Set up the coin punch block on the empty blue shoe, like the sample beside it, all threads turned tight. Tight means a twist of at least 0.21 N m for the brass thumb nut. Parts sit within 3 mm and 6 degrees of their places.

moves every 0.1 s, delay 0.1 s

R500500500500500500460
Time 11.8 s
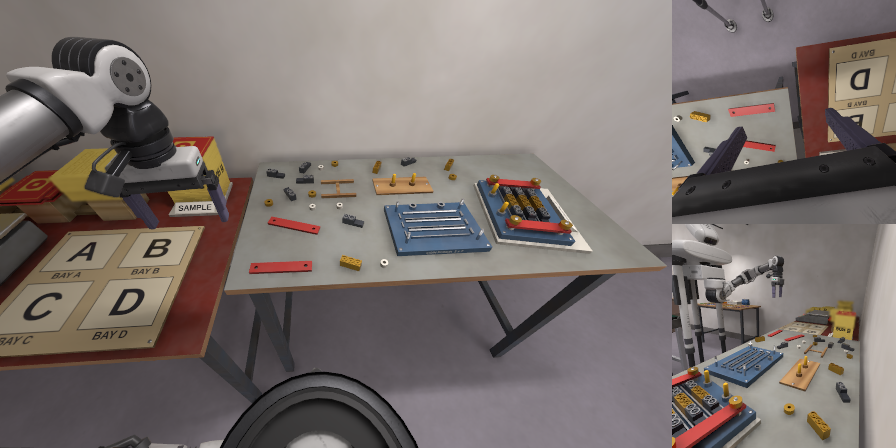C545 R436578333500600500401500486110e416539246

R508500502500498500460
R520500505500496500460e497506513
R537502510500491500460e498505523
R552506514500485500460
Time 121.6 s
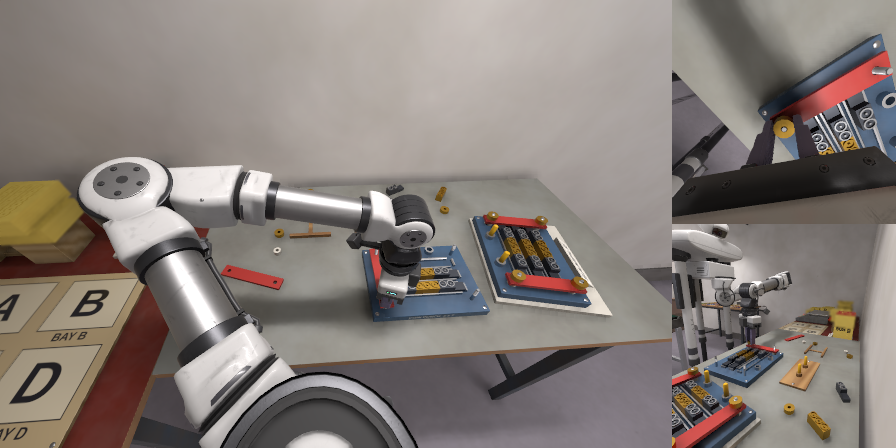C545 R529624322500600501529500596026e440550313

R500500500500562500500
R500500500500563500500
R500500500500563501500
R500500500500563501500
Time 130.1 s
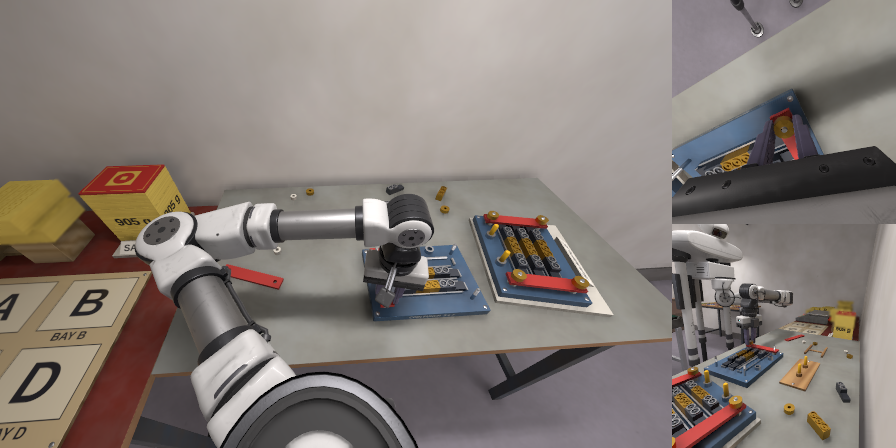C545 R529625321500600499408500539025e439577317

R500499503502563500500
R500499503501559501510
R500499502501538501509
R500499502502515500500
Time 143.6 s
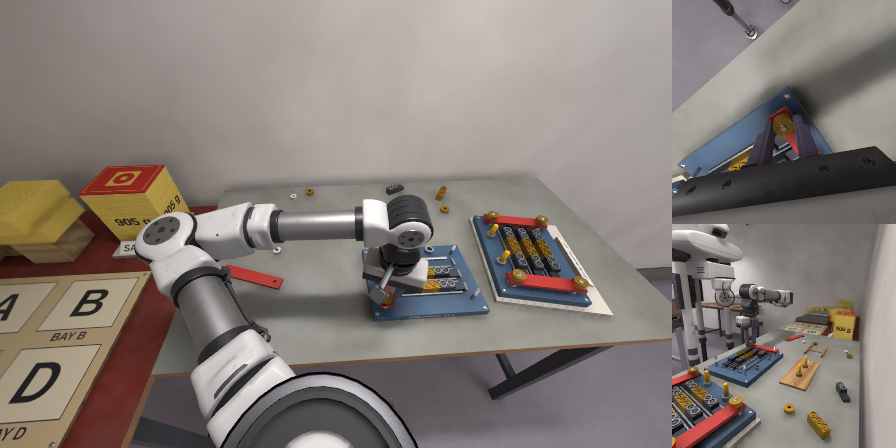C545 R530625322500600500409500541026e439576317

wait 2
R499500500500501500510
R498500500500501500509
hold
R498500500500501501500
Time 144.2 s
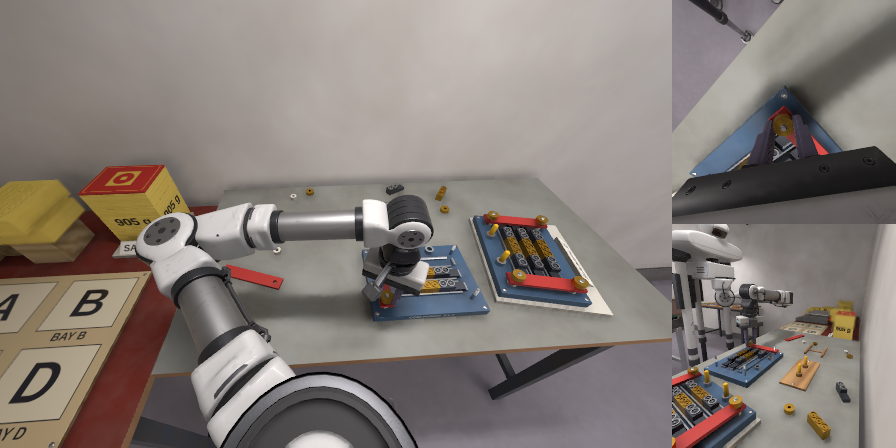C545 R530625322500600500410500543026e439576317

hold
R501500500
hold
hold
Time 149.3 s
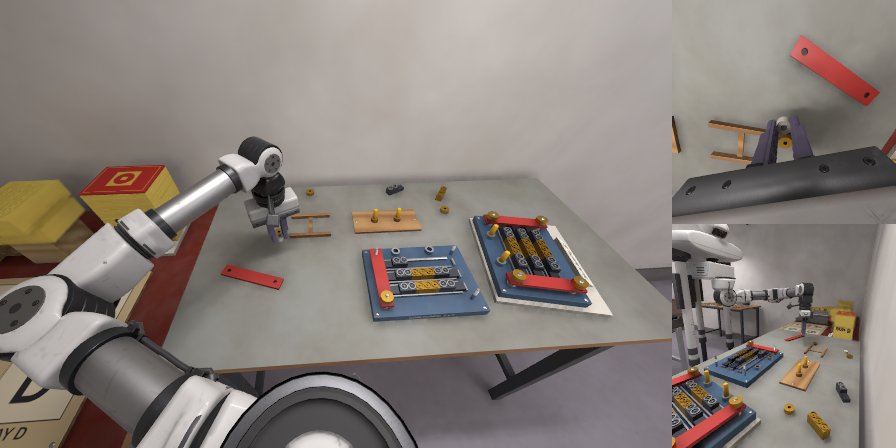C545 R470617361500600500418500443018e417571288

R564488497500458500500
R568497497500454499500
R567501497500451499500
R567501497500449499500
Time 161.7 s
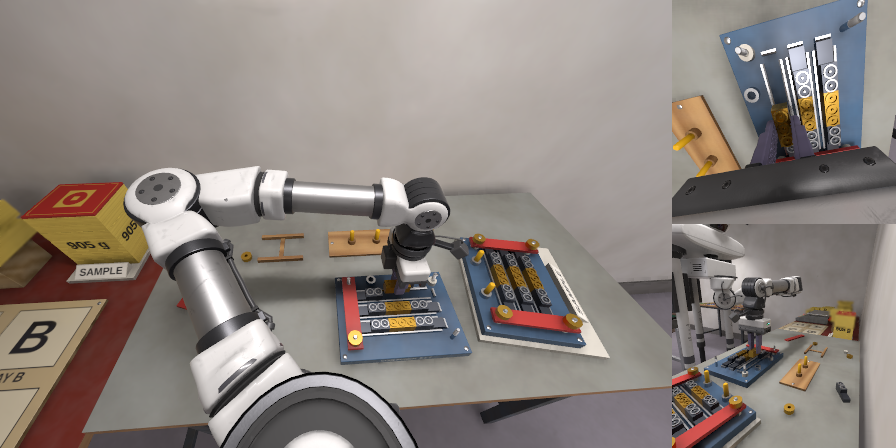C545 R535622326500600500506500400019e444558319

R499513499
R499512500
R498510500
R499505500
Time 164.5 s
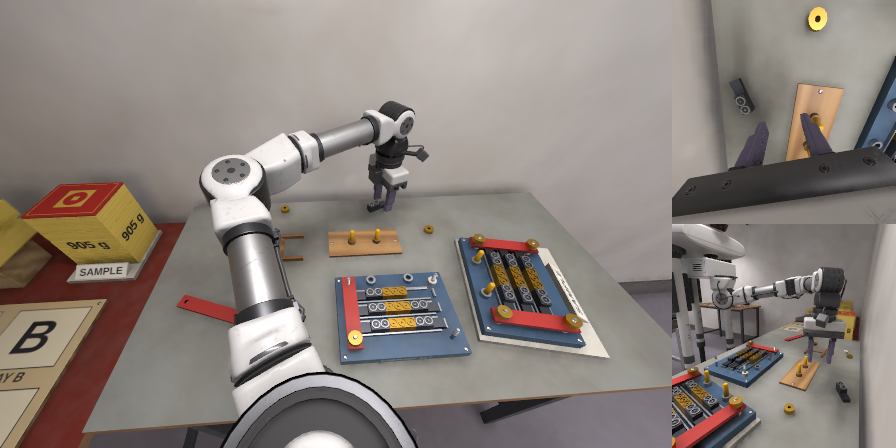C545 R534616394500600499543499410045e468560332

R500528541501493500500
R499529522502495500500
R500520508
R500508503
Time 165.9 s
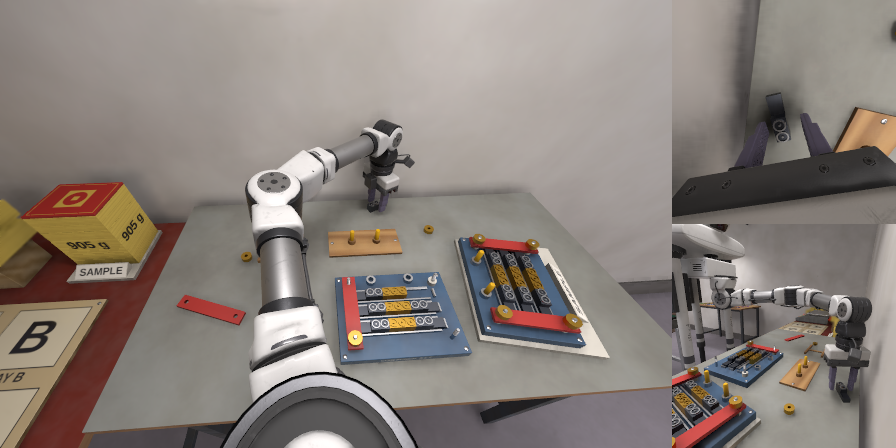C545 R534633406500600500549500413045e475570336

R500500500
R500499500500500500468
hold
R500500500
hold
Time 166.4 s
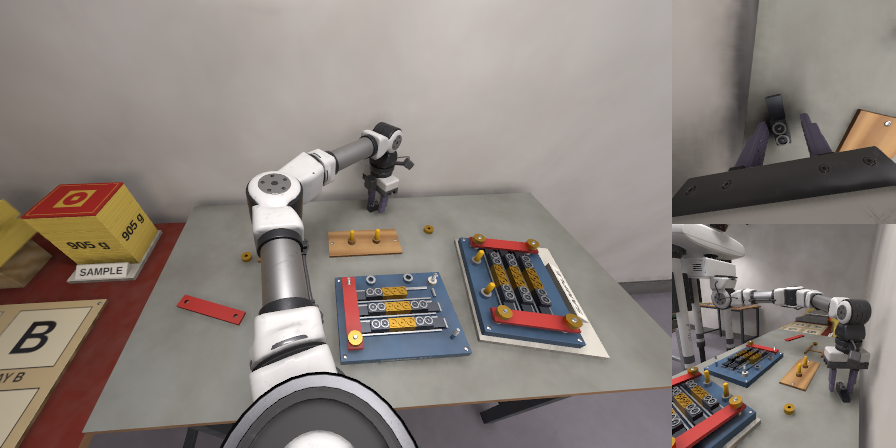C545 R534633406500600500549500413030e475570336

hold
hold
hold
R500500500500500500492
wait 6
R500487500
R501472498
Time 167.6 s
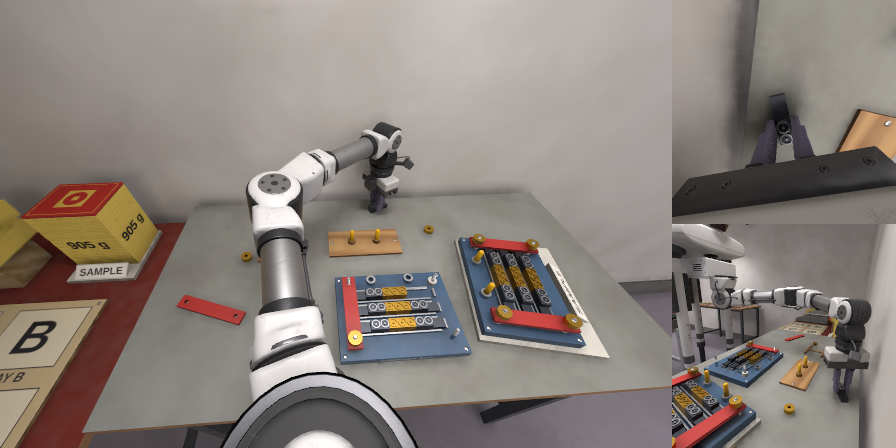C545 R534633406500600500549500413019e475570336

R502455488500503500500
R504449475500506500500
R507458457500508500500
R510475442500510500500e471486487
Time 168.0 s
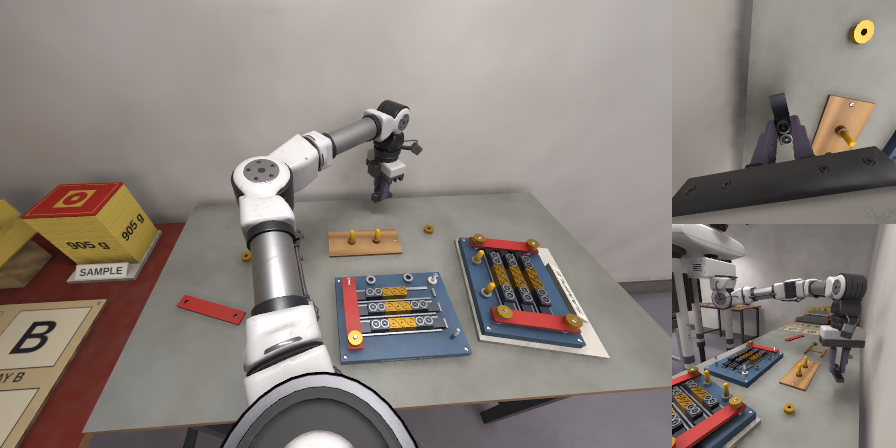C545 R535614397500600501543501410019e470559333

R511490432499511500500
R511497430499512500500
R512499429499512500500
R512500429499512500500
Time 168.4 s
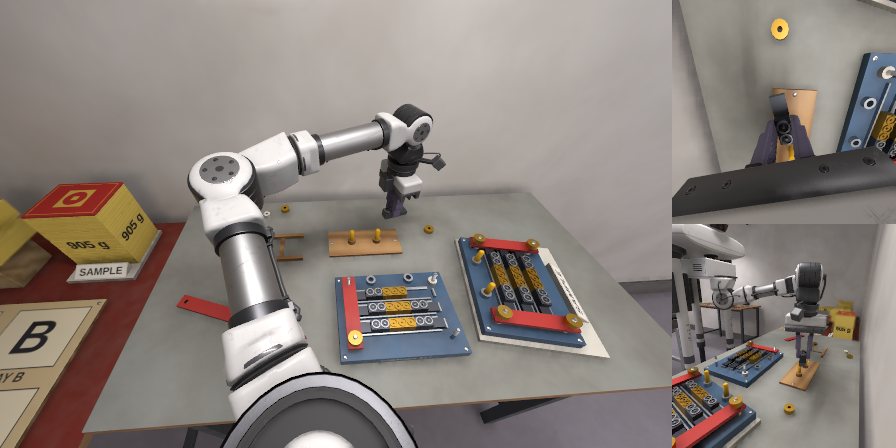C545 R540612373500600501530501405019e461557329

R512501430499512500500
R512501430499512500500
R513500430500511500500
R511501435500509500500
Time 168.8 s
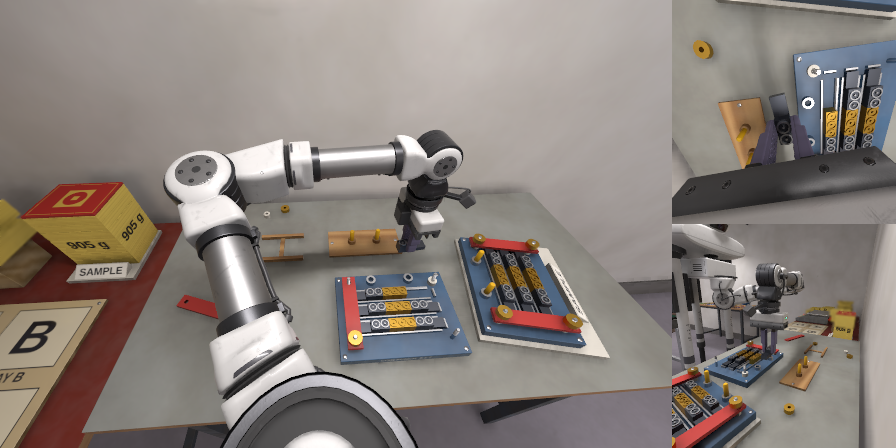C545 R545612341500600501512501401019e455554325

R508509452499506500500
R505515471499504500500
R503513487
R502505495
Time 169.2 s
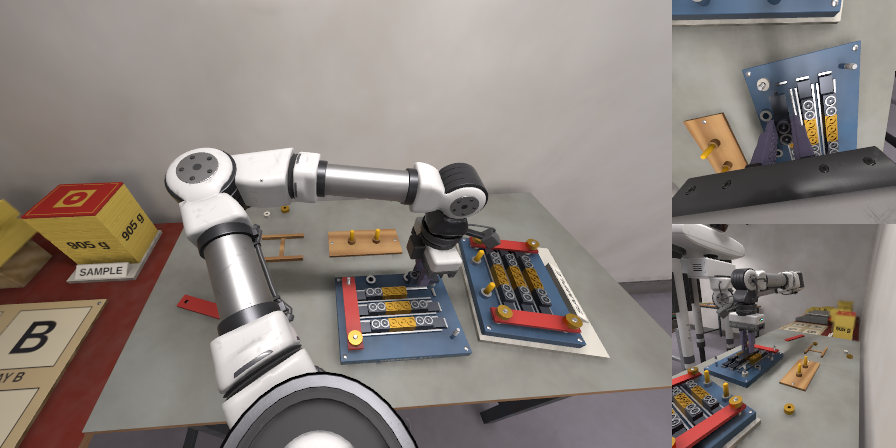C545 R547616327499600501506501400019e456553325

hold
hold
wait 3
R501507500500500499500
R502514500499500499500
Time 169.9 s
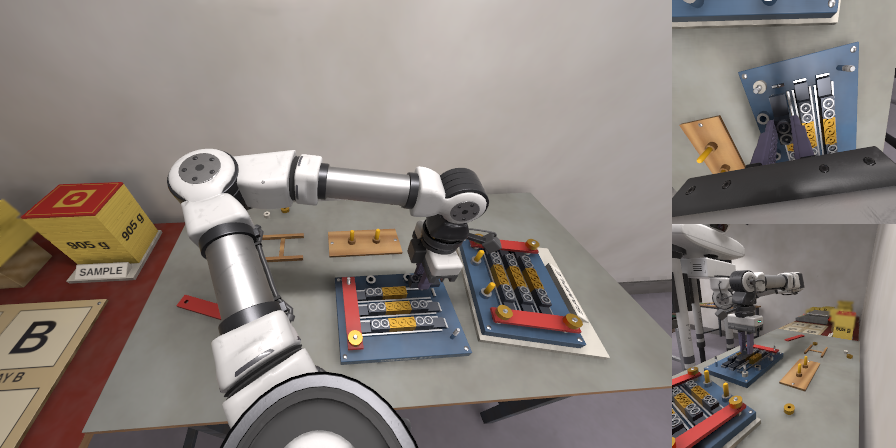C545 R548617327500600500506500400019e456554326

R501517500
R501514500
R499512500
R498511500
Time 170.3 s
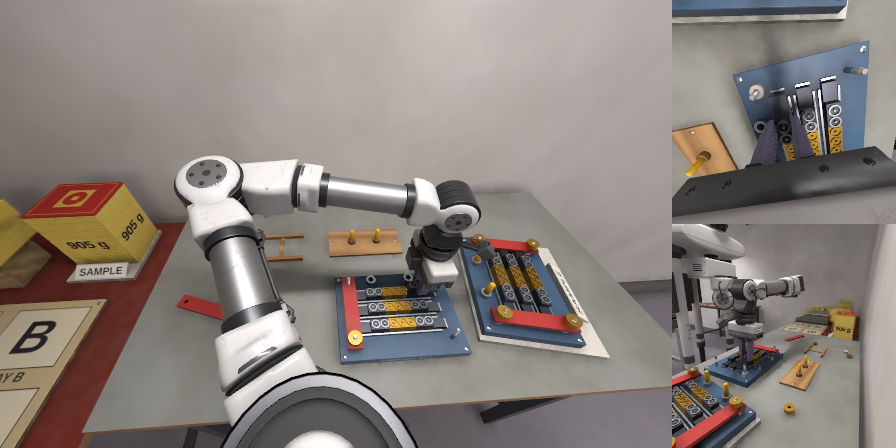C545 R548624327500600499506499400019e457558327

R498512500
R499511500
R500507500
hold
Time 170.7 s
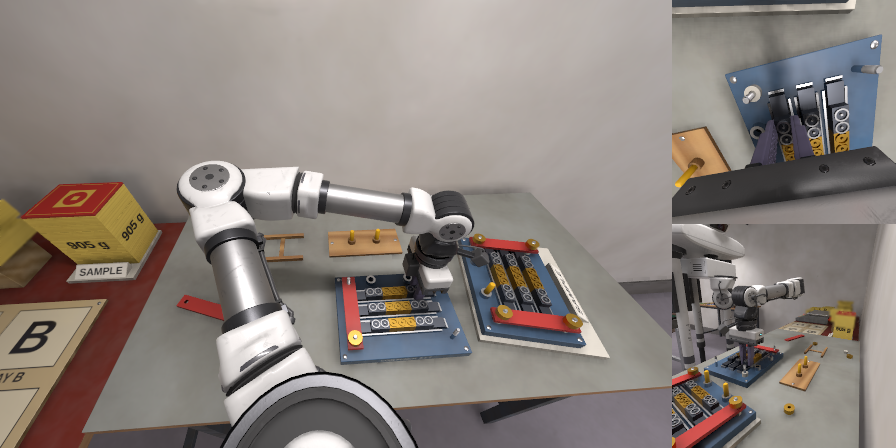C545 R547628327500600500506500400019e456560327

hold
R500500500500500500510
R500500500500500500508
hold
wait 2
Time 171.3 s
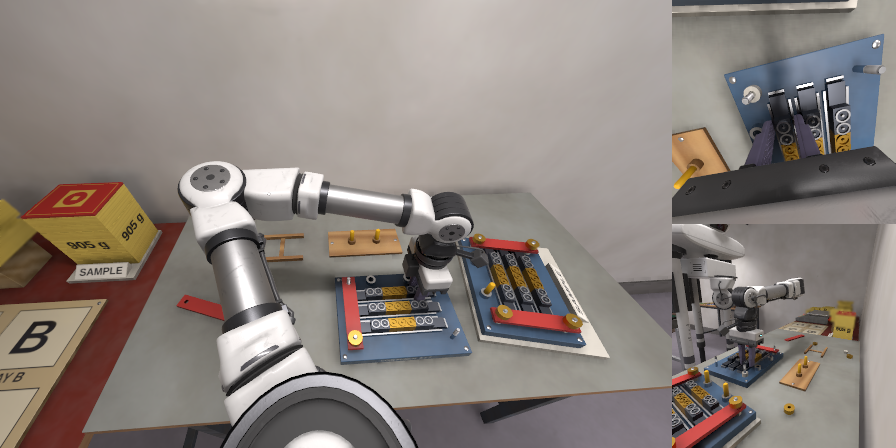C545 R547628327500600500506500400027e456560327

hold
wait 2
R500487500e499498499
R498475502500500500507
R485467510500497500500
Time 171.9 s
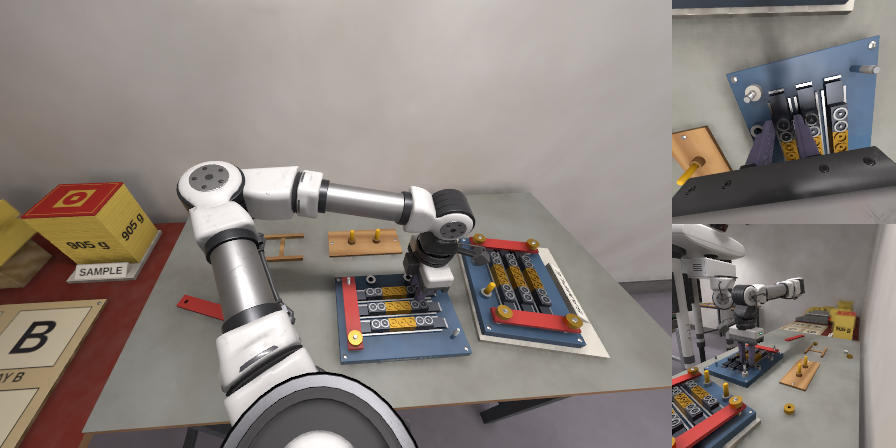C545 R548625327501600500506500400027e456560327

R470469520500494500500
R456480531500491500500
R448492537500490500500
R444499540500488500500
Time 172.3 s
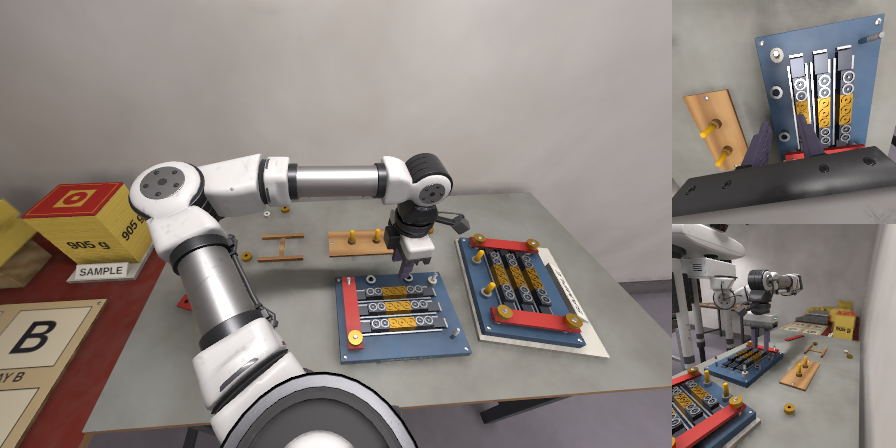C545 R534615336501600500515500401034e447556320

R443500541500488501500
R444500540500487501500
R444500540500486501500
R444500540501486500500
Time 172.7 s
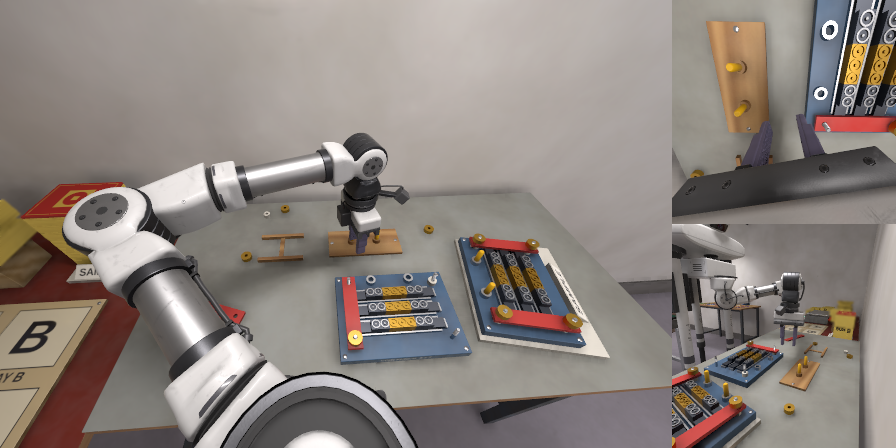C545 R508615355501600499535499406034e431558306

R443500540501486500500
R443500540500485500500
R444500541500485501500
R444500541500486501500
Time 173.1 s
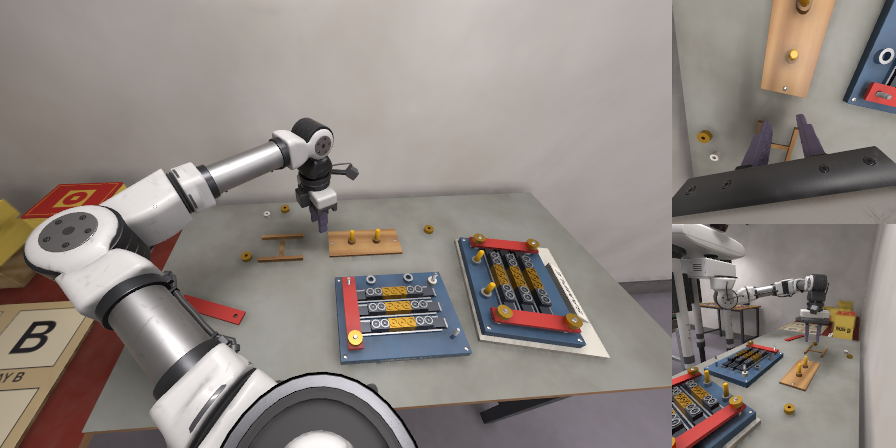C545 R485615371501600499553499415034e427559301

R444500541501487501500
R444500540501487500500
R445502540501488500500
R448510539500489501500
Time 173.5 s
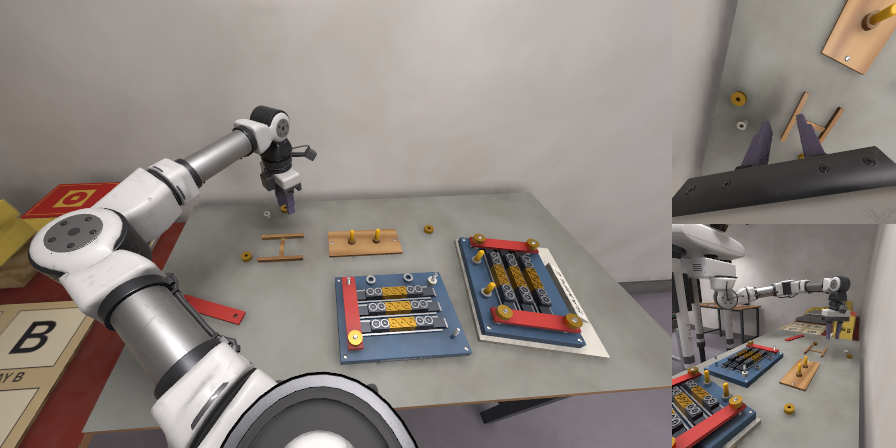C545 R465615385501600500566499425034e427560301

R454519536500490501500
R469527525501493501500
R484527513501495500500
R495518505
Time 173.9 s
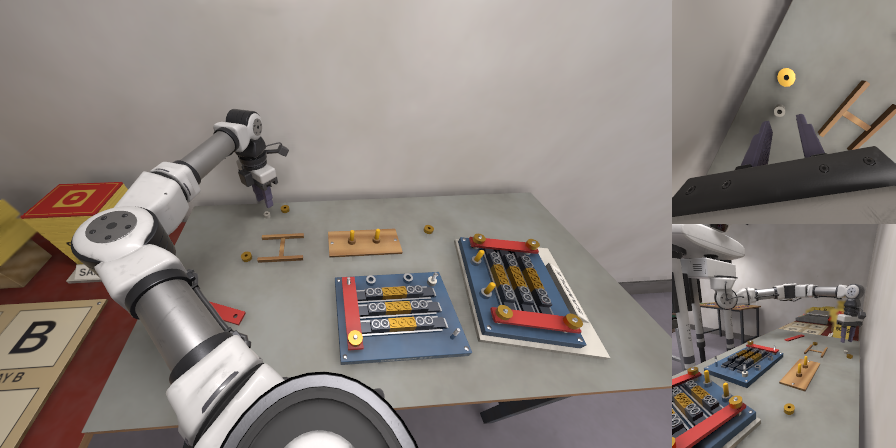C545 R448623397500600500575500434034e431565307

R499507502
hold
hold
R501500500
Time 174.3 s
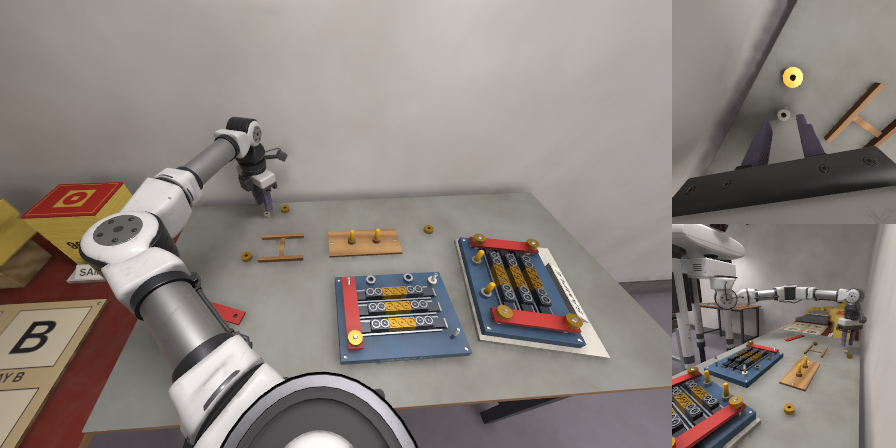C545 R447626398500600500576500435034e431567308

hold
R501500500
R501500500
hold
R501500500
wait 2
R500509501
R499518501
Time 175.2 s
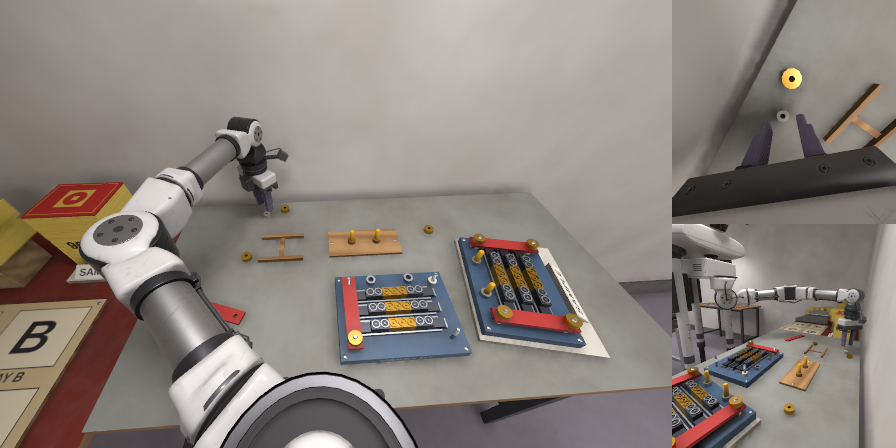C545 R448626398500600500576500435034e431567308

R499524501
R500522500
R500514500
R500506500
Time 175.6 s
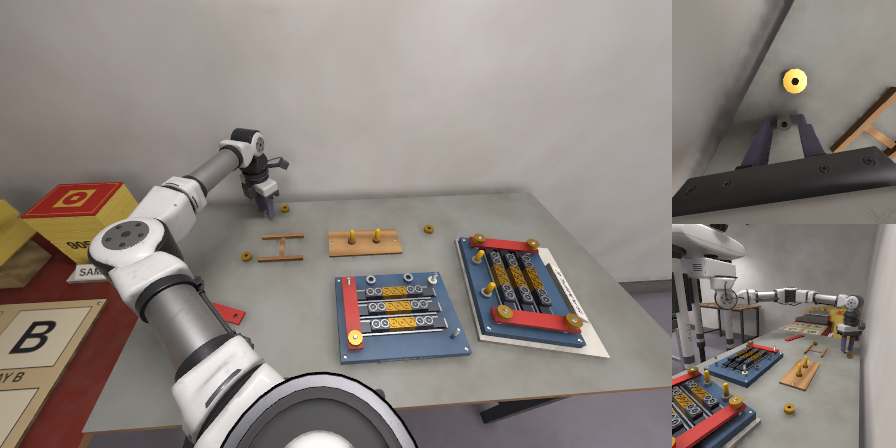C545 R448634398500600500576500435034e431571308

hold
R501500500500500500479
hold
hold
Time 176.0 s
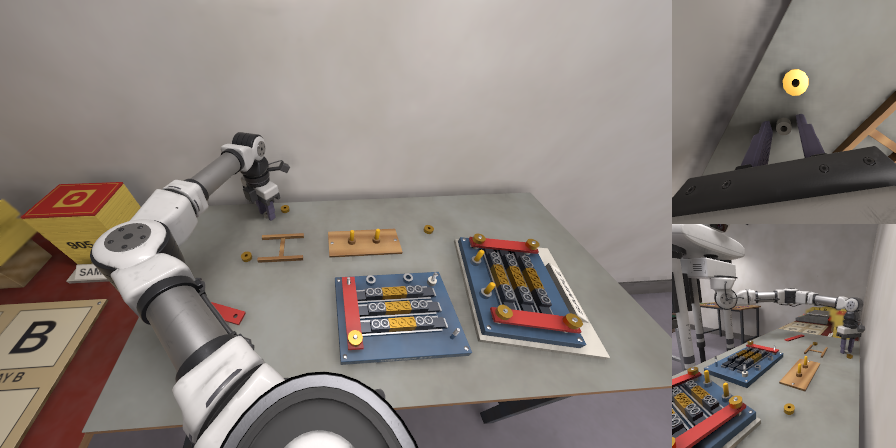C545 R448636398500600500576500435032e431572308

hold
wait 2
R499500500500500500493
R499500500500500500504
R500500500
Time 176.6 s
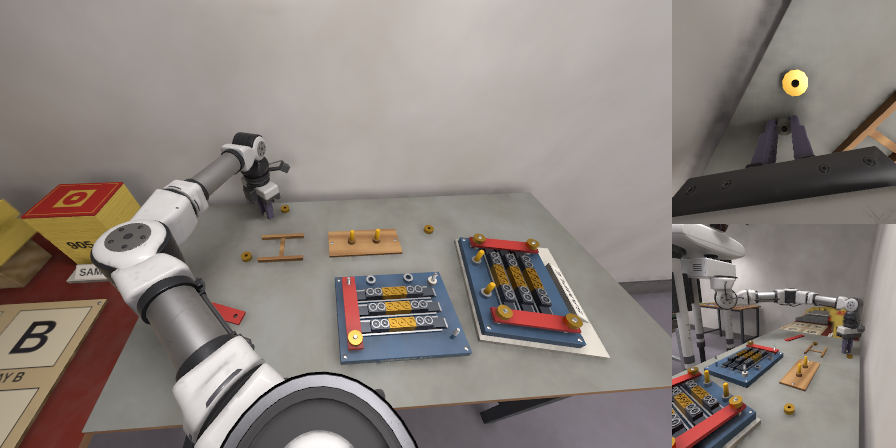C545 R448635398500600500576500435019e431572308

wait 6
R499500500
hold
hold
hold
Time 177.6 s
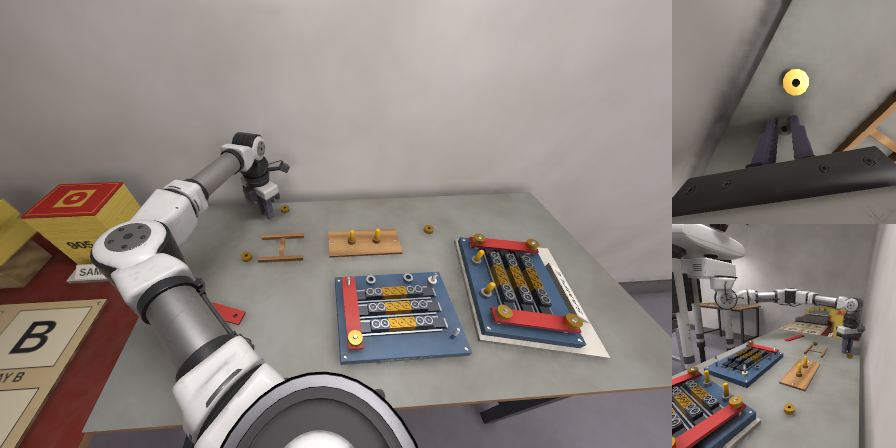C545 R447635398500600500576500435019e431572308

R500488500
R501475499
R505458495500498500500
R512449489500496500500
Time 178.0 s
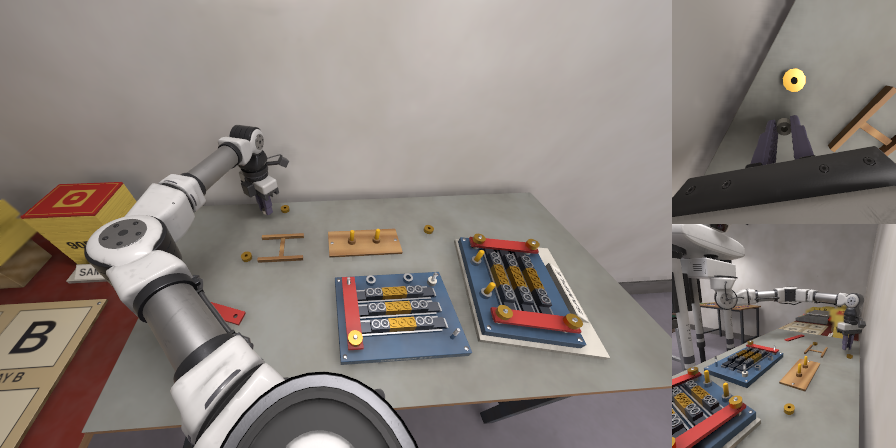C545 R448629398500600500576500435019e431570308

R524451479500494500500
R535461470500493500500e491480484
R544478463499492500500
R548490459499491500500
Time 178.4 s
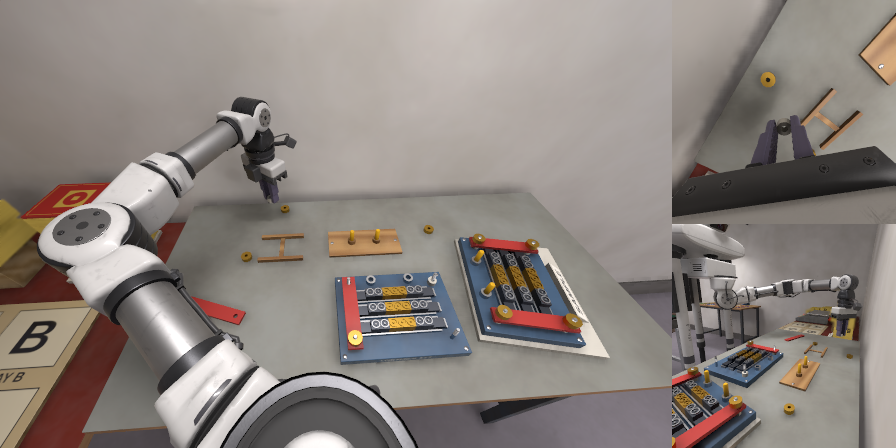C545 R461610387500600501582501443019e427559302

R550499457499490500500
R551500457499490500500
R552501457499490499500
R551501458500490499500
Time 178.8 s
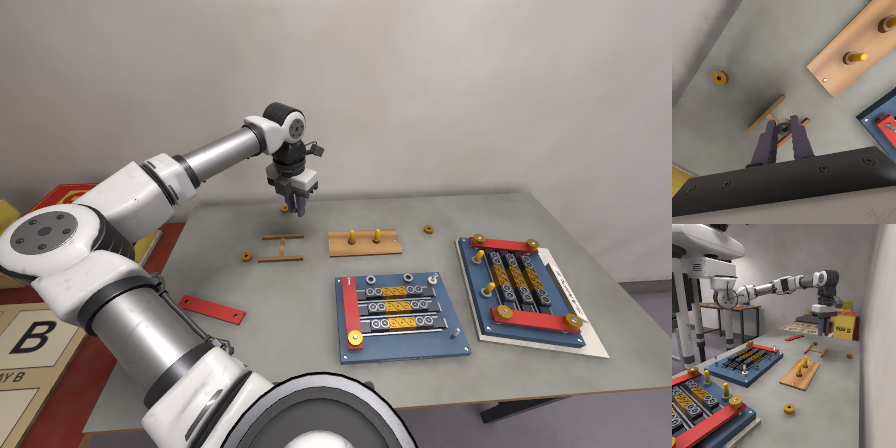C545 R481610370499600500589501455019e425555297

R551501457500489499500
R551501458500489499500
R551501457499489499500
R551501458499489499500
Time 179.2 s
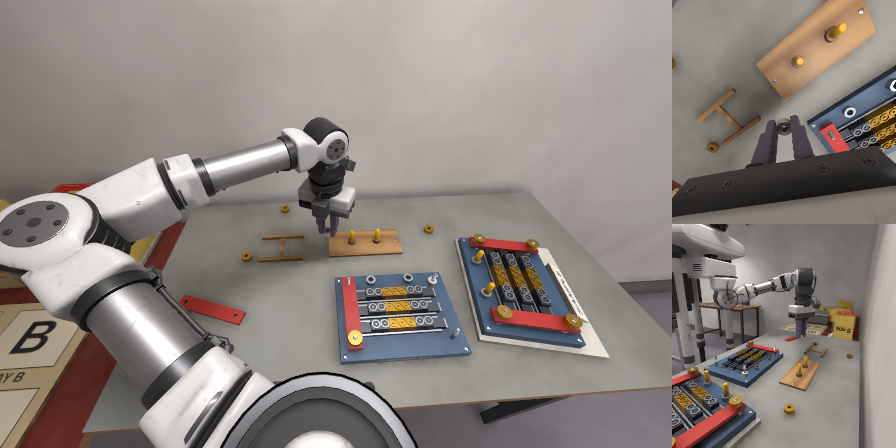C545 R502610352500600501595500469019e428550299

R551501458499489500500
R551501458500489500500
R551500458500489499500e524501527
R550500458500490499500e527507531
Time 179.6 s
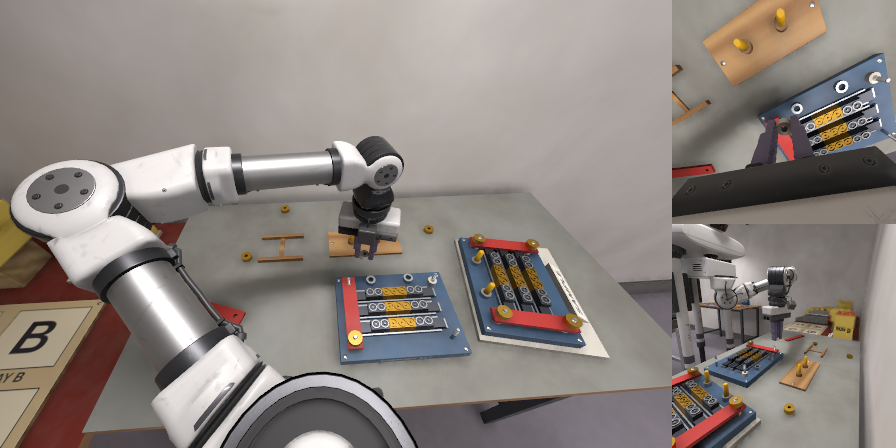C545 R520610337500600501598501482019e434545304

R550501458499490499500e534501532
R550500458499490500500e541501535
R551500458499491499500e547502535
R550501459500492499500e552499532
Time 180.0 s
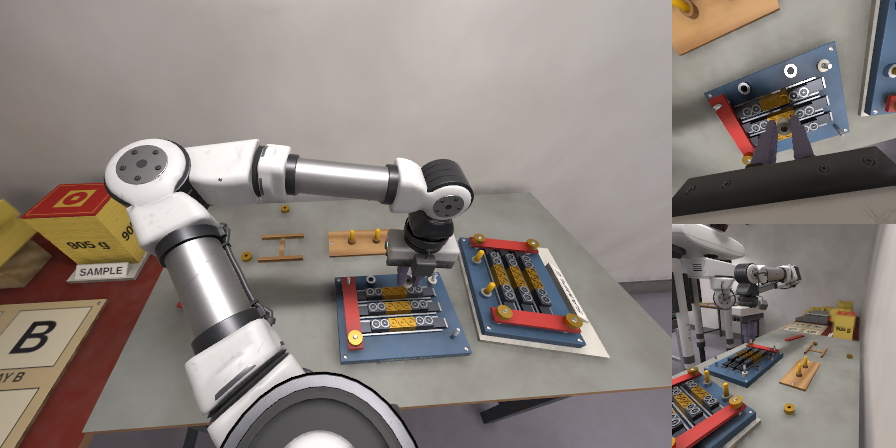C545 R543610318500600500600500497019e452547321

R547506461500492499500e556505531
R543512464500493500500e555509528
R529520476499495500500
R515523488499497499500
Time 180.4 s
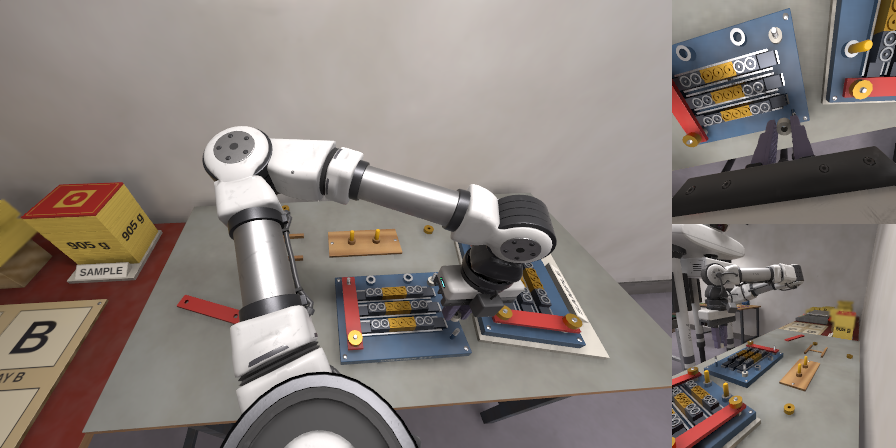C545 R559613305500600500600500505019e469548330

R504515497
R500506499
hold
R500500500
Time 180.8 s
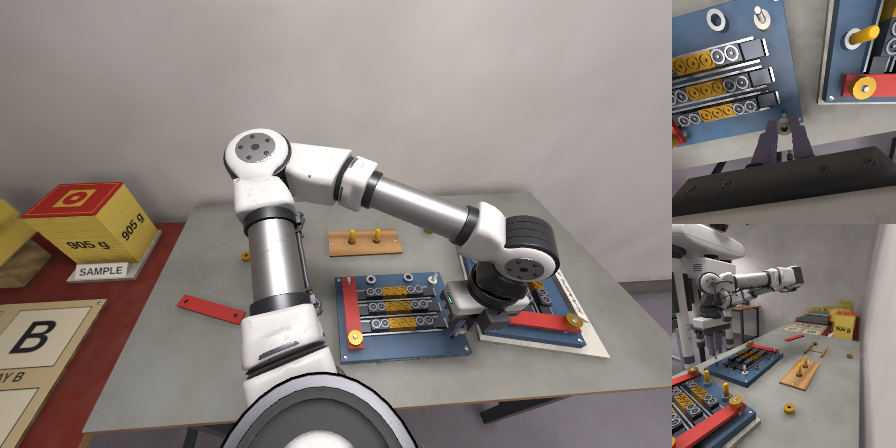C545 R561619303501600500600499507019e475550332

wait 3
R501502501
R501505501
R501507501
R500509500
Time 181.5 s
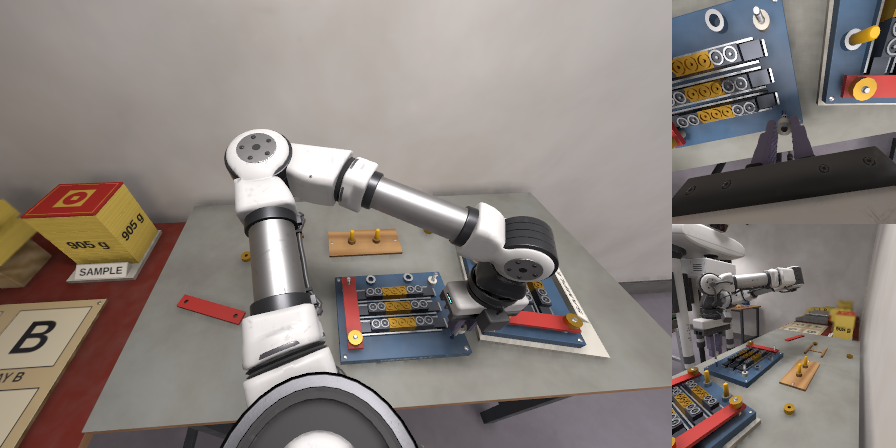C545 R561620303501600500600499507019e475550332

R500515500
R500521500
R500522500
R500518500
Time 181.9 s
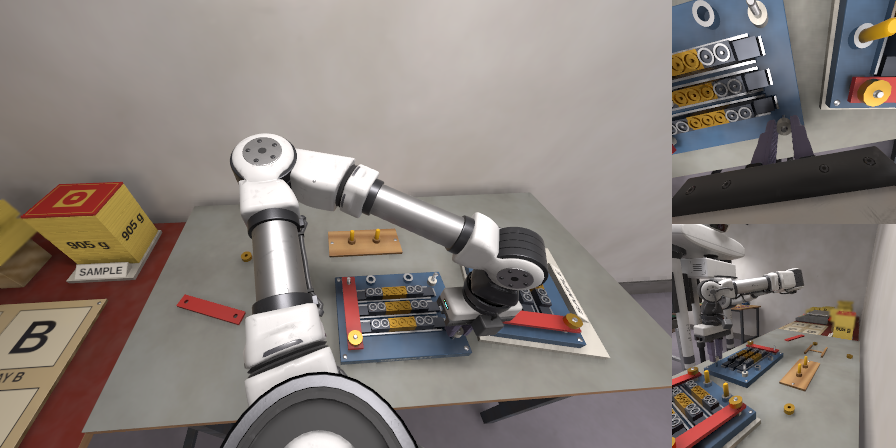C545 R562625303501600500600499507019e476552333

R500514500
hold
R500500500501500500504
hold
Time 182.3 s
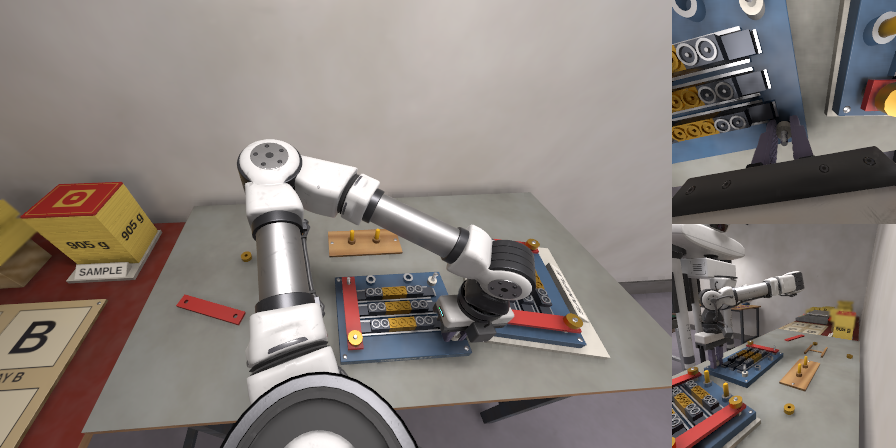C545 R561630303501600500600499507018e477554334

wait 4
R500499501
hold
R500501502
R500502502
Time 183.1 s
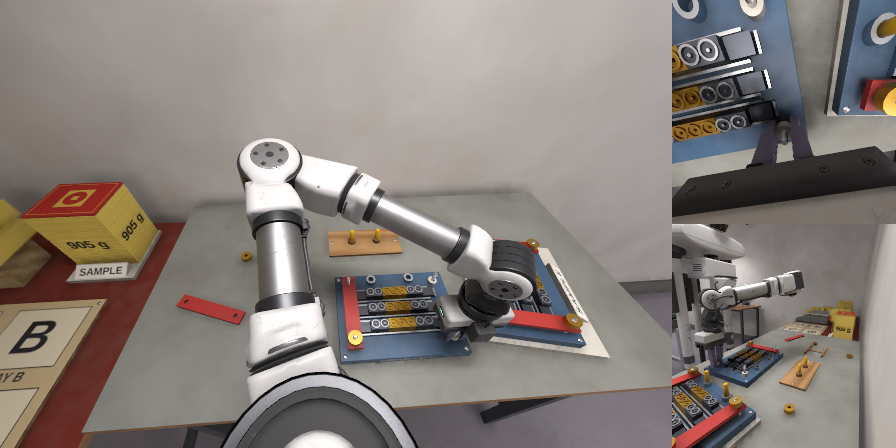C545 R561630303501600500600499507018e477554334

R500505502
R500507501
R500506502
hold
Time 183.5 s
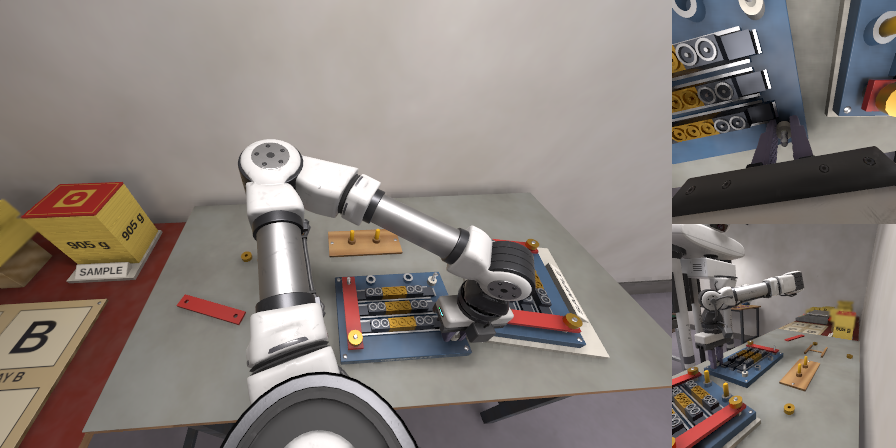C545 R561631304501600500600499507018e477555334

hold
R501503502
R501500502
hold
R501501502
R501504502
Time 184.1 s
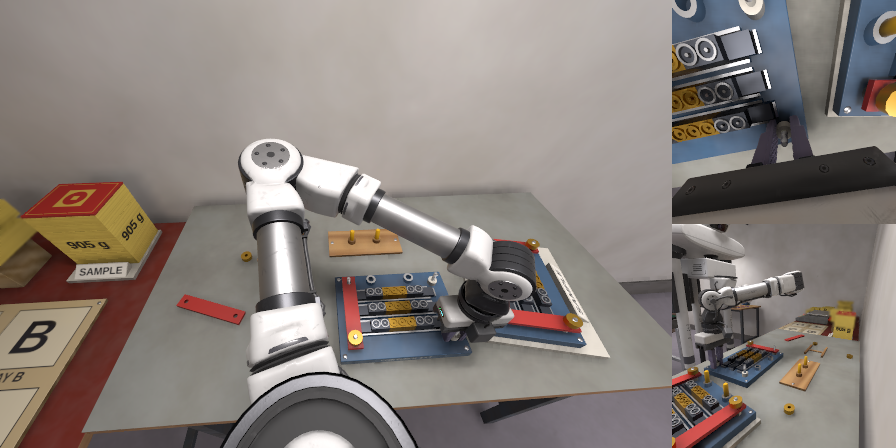C545 R562631304500600500600500507018e477554334

R501506502
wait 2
R500498502
R500489501
R500480501
R500475500
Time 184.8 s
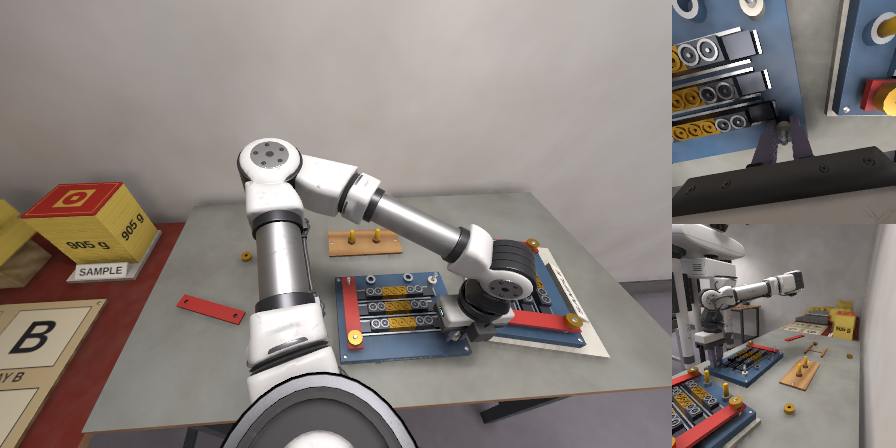C545 R561629303501600500600499507018e476554334

R500476500
R500479500e499493497
R500487500
hold
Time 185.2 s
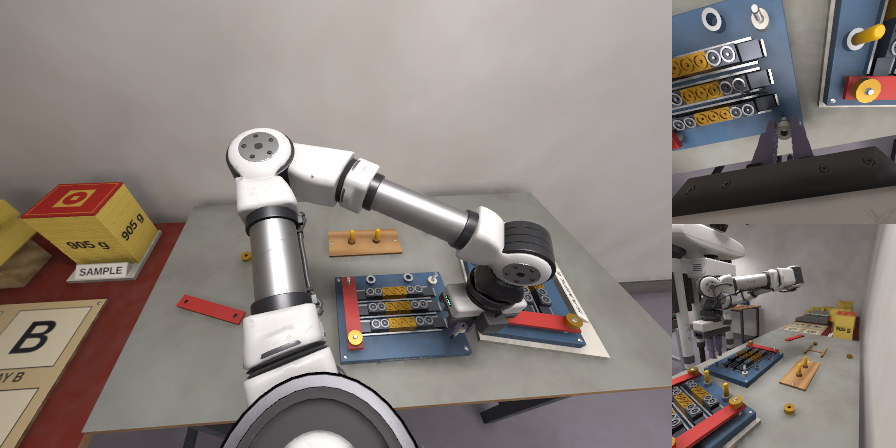C545 R562620303501600500600499507018e475549332

hold
hold
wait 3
R500506501503500501500
R500511501506500501500
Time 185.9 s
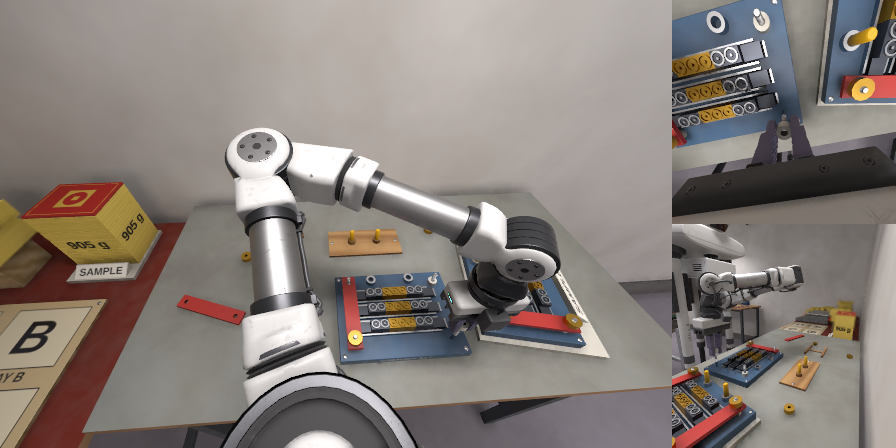C545 R562619304500600501600500507018e476549332

R500512501506500500500
R500510500
R500515500
R500522500
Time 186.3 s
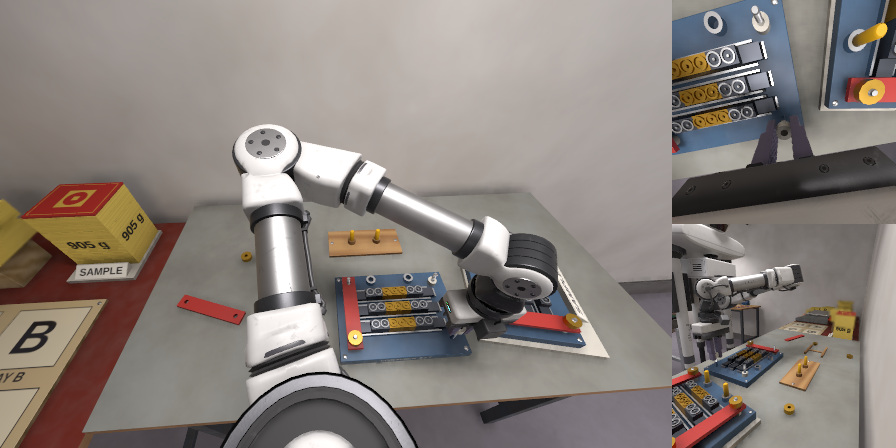C545 R562623304500600507600499507018e478548333

R500524501
R500518501
R500514500
hold
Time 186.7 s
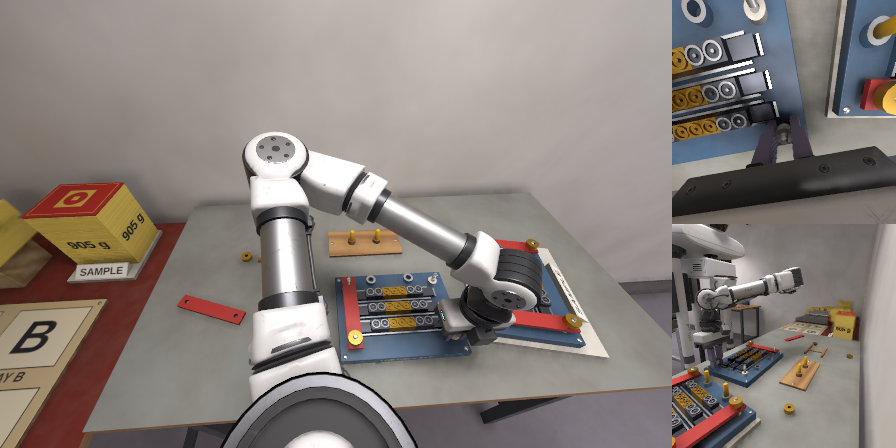C545 R561631304500600507600500507018e479552334

hold
R500502500
R501500501
hold
R501502501
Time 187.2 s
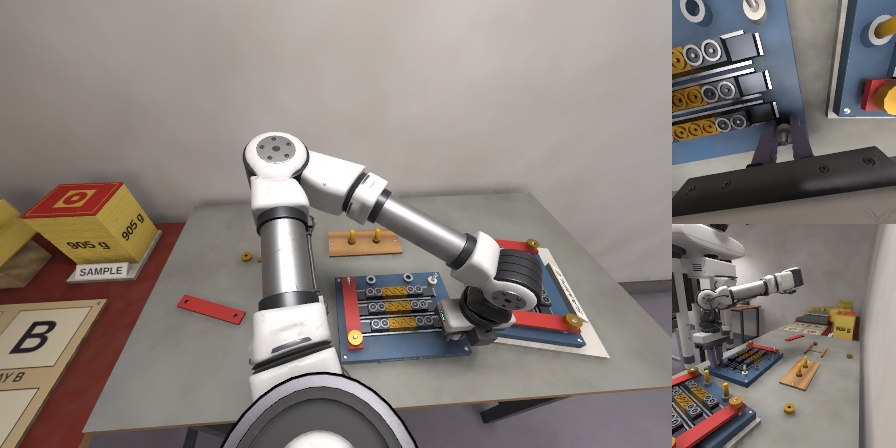C545 R561631304500600507600500507018e479552334

R501507501
R501512500
hold
R501513500
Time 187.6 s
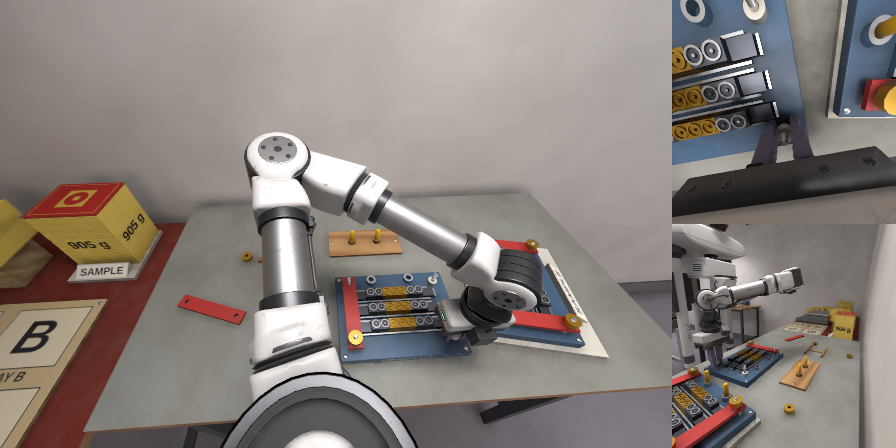C544 R562631304500600507600500507018e480552335

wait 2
R501506501
R501501501
hold
R501502500
R501504500
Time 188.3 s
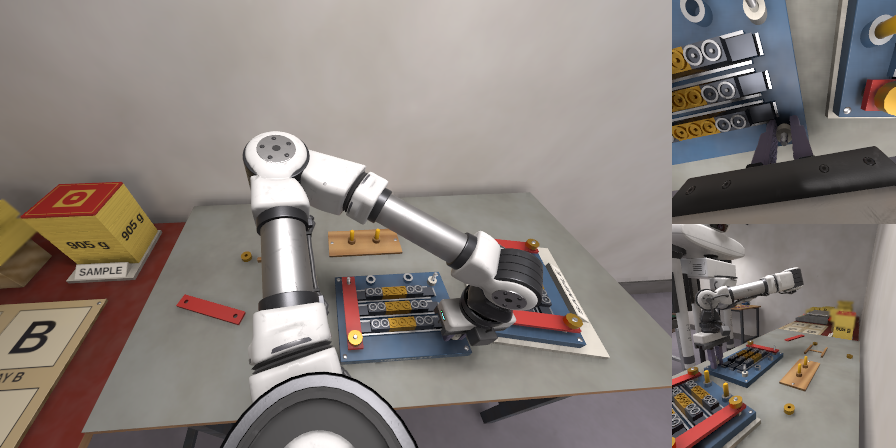C545 R561631304500600507600500507018e479552334

R501507500
R501510500
R501513501
hold
hold
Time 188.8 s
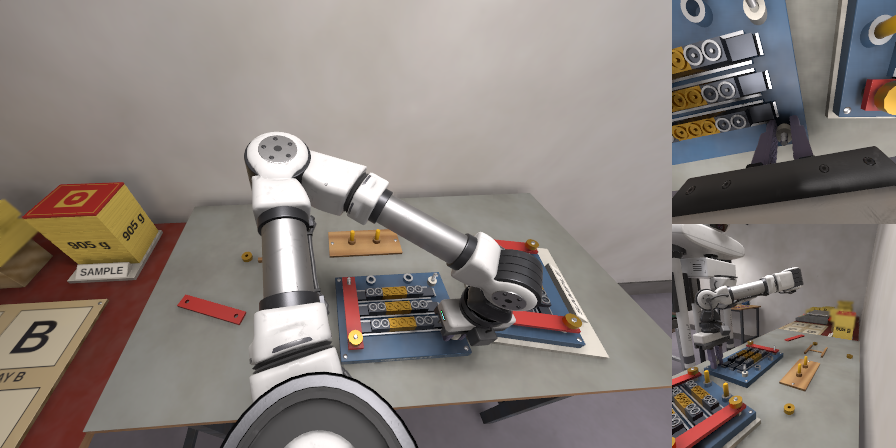C544 R562631304500600507600500507018e480552335

R501505500
R501496500
R500487500
R500478500
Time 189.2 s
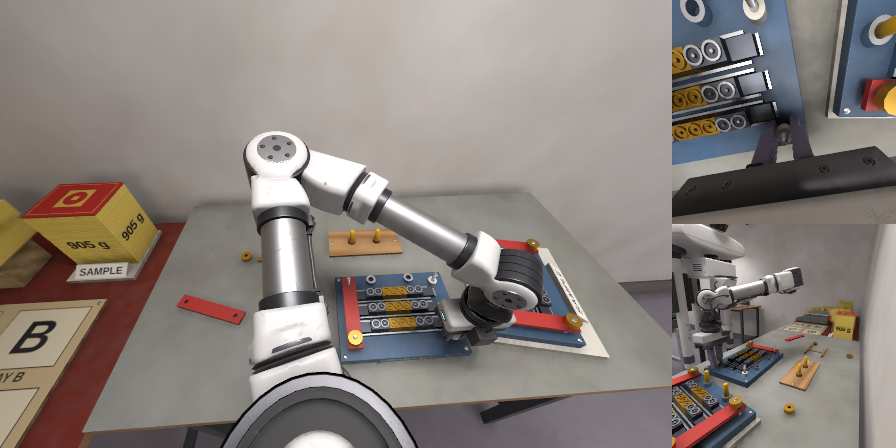C545 R561630304500600507600500507018e479551334

R500475501500500500500
R500478501
R500487500
hold
